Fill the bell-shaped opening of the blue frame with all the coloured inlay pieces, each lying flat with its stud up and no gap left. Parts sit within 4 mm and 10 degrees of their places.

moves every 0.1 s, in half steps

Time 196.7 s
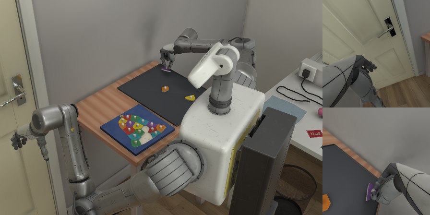C539 R519814734500600501424499565002t516537634i517563635m507547577r489543568e599739655 L396774536500600500585500448104t509510633i525388635m506387635r489387631e452793485

R475486375498474499500e551468488
R475496371497470501500e540476490
R474500370497466501500
R474500370497462501500
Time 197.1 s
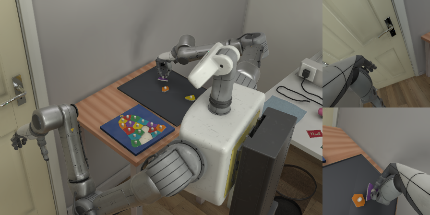C539 R513812706500600501412500548001t516537634i517563635m507547577r489543568e609733652 L396774536500600500585500448104t509510633i525388635m506387635r489387631e452793485

R474498370497462501500
R474498370497462501500
R475500368497462501500
R474500370497462501500
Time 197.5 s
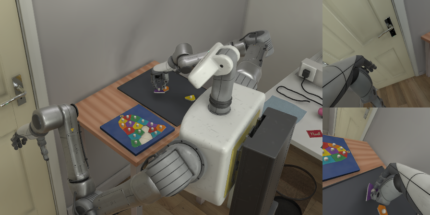C539 R508812680500600501403500523001t516537634i517563635m507547577r489543568e612730651 L396774536500600500585500448104t509510633i525388635m506387635r489387631e452793485

R475500368498462499500
R474500370498460499500
R472500369499460502500
R472500369499462502500
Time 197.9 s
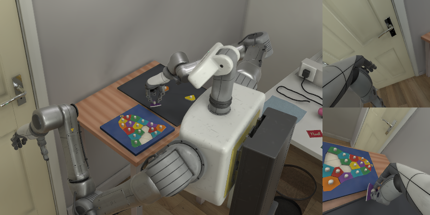C539 R502812654500600501400500496001t516537634i517563635m507547577r489543568e611733652 L396774536500600500585500448104t509510633i525388635m506387635r489387631e452793485

R474498370498462499500
R474498370498462499500
R473498371497464501500
R474502377497468501500
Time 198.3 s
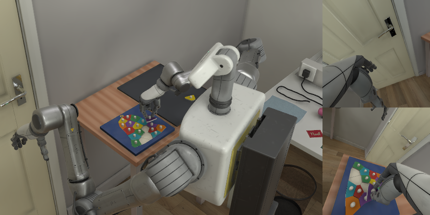C539 R497812628500600500405500470001t516537634i517563635m507547577r489543568e605741652 L396774536500600500585500448104t509510633i525388635m506387635r489387631e452793485

R478506389500474500500
R483514407500482500500
R488526432500488500500
R491532456497492501500
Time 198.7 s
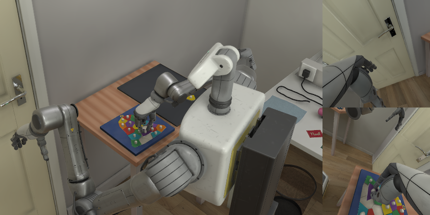C539 R493814610500600501410500457001t516537634i517563635m507547577r489543568e596754651 L396774536500600500585500448104t509510633i525388635m506387635r489387631e452793485

R497530479
R500524493
hold
hold
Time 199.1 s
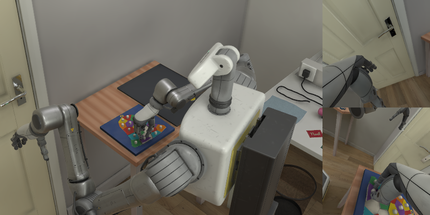C539 R492820606500600500411500455001t516537634i517563635m507547577r489543568e595758650 L396774536500600500585500448104t509510633i525388635m506387635r489387631e452793485

hold
R501500498
R501502498
R501506498500502500500
R499506497
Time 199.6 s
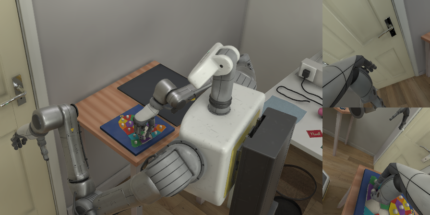C539 R492821606500600499410500456001t516537634i517563635m507547577r489543568e596759650 L396774536500600500585500448104t509510633i525388635m506387635r489387631e452793485

R499506497
R499504497
R498502496
R499500494
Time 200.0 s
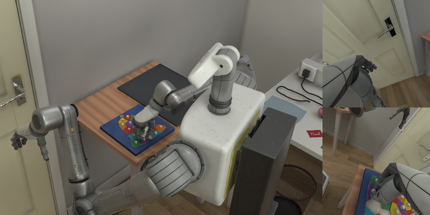C539 R492823606500600499410500456001t516537634i517563635m507547577r489543568e595760649 L396774536500600500585500448104t509510633i525388635m506387635r489387631e452793485

hold
hold
hold
Rt500501500i500499500
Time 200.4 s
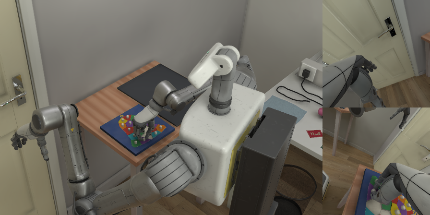C539 R492823606500600499410500456001t516537634i517563635m507547577r489543568e595760649 L396774536500600500585500448104t509510633i525388635m506387635r489387631e452793485

Rt500499500i500499500
Ri500501500
Rt500499500
R499496497t500499500i500502500
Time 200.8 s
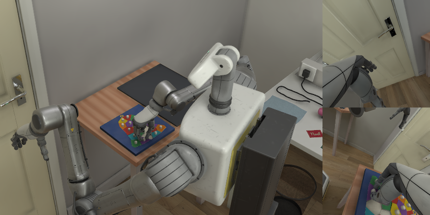C539 R492823606500600499410500456003t516536634i517563636m507547577r489543568e595760649 L396774536500600500585500448104t509510633i525388635m506387635r489387631e452793485

R499494497t500499500i500502500
R501482498t499497500i499504500
R505470503503502499500i499504500m500500502r500500502
R519462522503510499500
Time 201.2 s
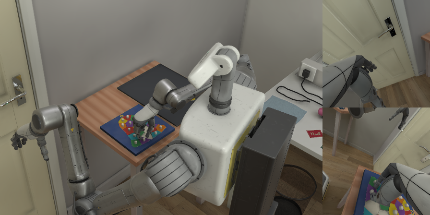C539 R492820606500600500410500456007t516533634i517567635m507547577r489543569e595758650 L396774536500600500585500448104t509510633i525388635m506387635r489387631e452793485

R535462545500522500500m500500502r500500502
R557472574500540500500m500500502
R571486595500560500500r500500501
R579496605500576500500
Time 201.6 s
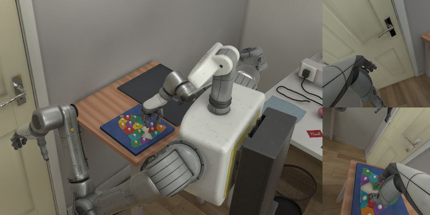C539 R502814620500600500402500482008t516533634i516568636m507547580r489543571e611748649 L396774536500600500585500448104t509510633i525388635m506387635r489387631e452793485

R581500609500586500500
R581500609503590499500
R582500612503592499500
R582500612503592499500
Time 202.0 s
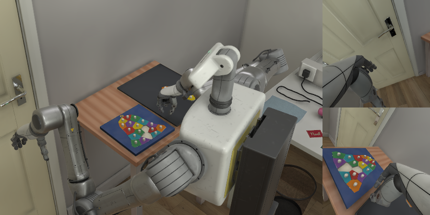C539 R517814640500600499406500535009t516533634i516568636m507547580r489543571e629746640 L396774536500600500585500448104t509510633i525388635m506387635r489387631e452793485

R582500612503592499500
R583500610503592499500
R581500609502592497500e511534481
R577502601502586497500e497530491
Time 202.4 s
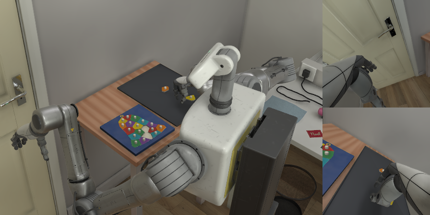C539 R535814666499600499453501588009t516533634i516568636m507547580r489543571e636751633 L396774536500600500585500448104t509510633i525388635m506387635r489387631e452793485

R567506590502576497500e491530496
R555512573504556498500e489528498
R543518558503536499500
R527522535501518498500
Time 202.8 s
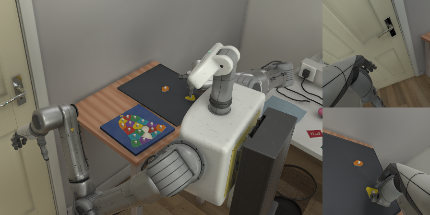C539 R547816683499600500493500600009t516533634i516568636m507547580r489543571e635755632 L396774536500600500585500448104t509510633i525388635m506387635r489387631e452793485

R514522514501508498500
R506516502
hold
hold
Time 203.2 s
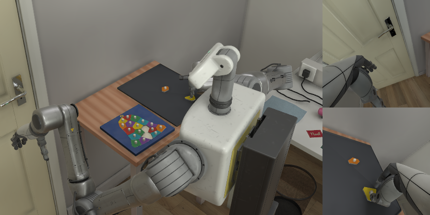C539 R548820685500600500496500600009t516533634i516568636m507547580r489543571e634758631 L396774536500600500585500448104t509510633i525388635m506387635r489387631e452793485

hold
R501502498
R501506498
R501512498
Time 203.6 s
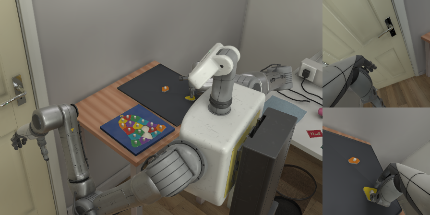C539 R548821685500600500496500600009t516533634i516568636m507547580r489543571e634758631 L396774536500600500585500448104t509510633i525388635m506387635r489387631e452793485

R501514498
R501514498
R501510498
hold
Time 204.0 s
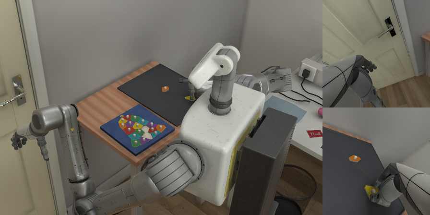C539 R549824685500600500496500600009t516533634i516568636m507547580r489543571e634760630 L396774536500600500585500448104t509510633i525388635m506387635r489387631e452793485

hold
hold
Rt501504500i501496500
Rt501505500i501495500
Rt501505500i501495500
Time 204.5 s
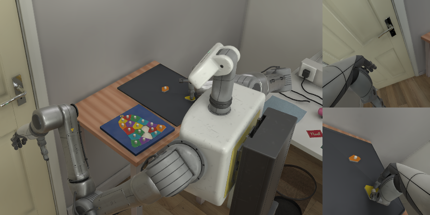C539 R549824685500600500496500600003t516536634i517565636m507547580r489543571e634760630 L396774536500600500585500448104t509510633i525388635m506387635r489387631e452793485

Rt501504500i500495500
Rt500499500i500495500
Rt500502499i500497499
R499490497t500503499m500500498r500500498
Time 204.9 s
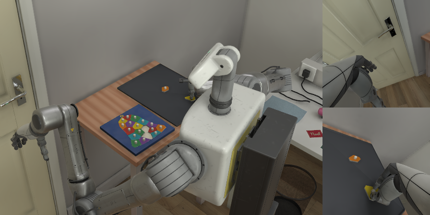C539 R549824685500600500496500600002t516536634i517562636m507547580r489543571e634760630 L396774536500600500585500448104t509510633i525388635m506387635r489387631e452793485

R499478497t501506499i501497499m500500497
R495462489500496500500r500500498
R485448476500488500500e504466512
R471448457500476500500e503462514
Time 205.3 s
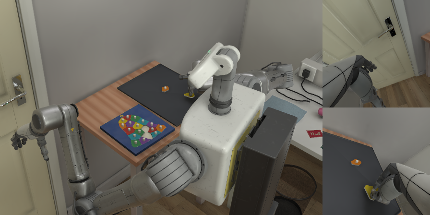C539 R547817683500600500493500600001t516538635i518562636m507547577r489543569e635756632 L396774536500600500585500448104t509510633i525388635m506387635r489387631e452793485

R457460438500462500500e502468511
R447478424500446500500e503472509
R442488421500430500500
R443496419500418500500
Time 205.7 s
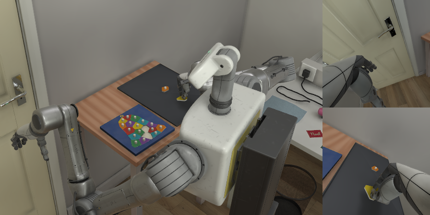C539 R535812667501600501451500587000t516538635i518562636m507547577r489543569e636749634 L396774536500600500585500448104t509510633i525388635m506387635r489387631e452793485

R443498419499412502500
R442498418497410501500
R441498420497410501500
R442498418499410502500
